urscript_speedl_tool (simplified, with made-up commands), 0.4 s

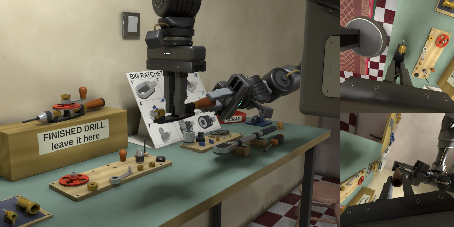R 85 138 788, -65 -1 -76, 44 -82 -37, 24. L 10 133 697, -1 100 0, -77 -1 64, 13. Camera 1033, 0 20 98, 100 0 0

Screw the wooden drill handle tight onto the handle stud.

right: speedl(in_tool([0.000, -0.002, 0.000, 0.02, -0.01, 1.81]), a=5)
right: rq_move(221)
left: speedl(in_tool([0.000, 0.000, 0.000, 0.00, 0.00, 0.00]), a=5)
left: rq_move(241)
